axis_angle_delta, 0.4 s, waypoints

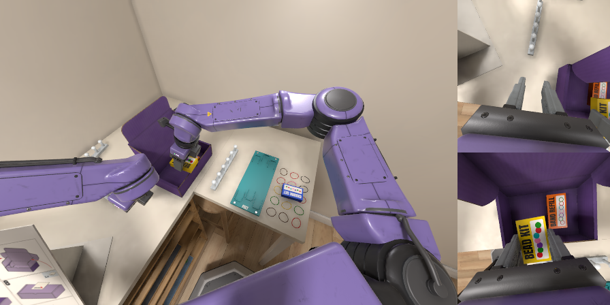R 515 20 118, 19 23 -95, 77 -64 0, 54. L 411 174 140, 34 36 -87, 73 -68 0, 35. Base. Head -18 50. Camera 124 -23 592, 61 -20 -77, -31 -95 0

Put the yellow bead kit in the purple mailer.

right position: 2.2 3.2 -2.4; rotation: 0.12 -0.04 -0.99 4.2; gripper: 5.2
left position: 0.0 0.0 0.0
base: 0.0 0.0 0.0
head: -0.1 0.1
